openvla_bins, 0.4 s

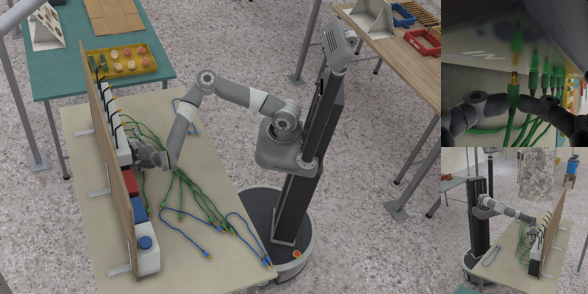R -416 32 2097, -69 -10 72, -15 -95 -27, 7, tips 0 -18 158, 30 94 176, 0 12 161, -30 106 172. Base. Camera 2454, 9 -68 -73

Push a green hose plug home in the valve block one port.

123 130 126 128 129 128 0 128 128 128 128 128 128 128 128 128 128 128 128 128 128 128
